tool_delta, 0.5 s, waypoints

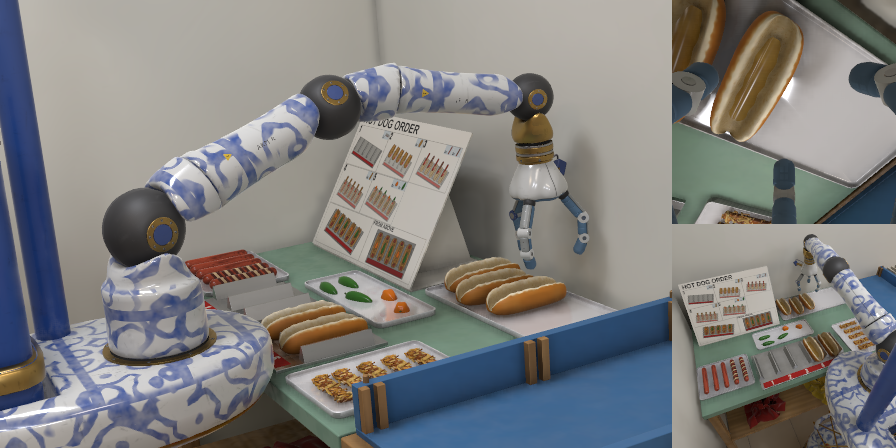R 293 509 1722, 5 100 0, 45 -2 -89, 93, tips 0 -55 147, 47 27 147, -47 27 147. Base. Camera 609, -2 24 97, 100 9 0

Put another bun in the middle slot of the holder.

R476500558501495497501t500500500i501501500m500500500 B500500500
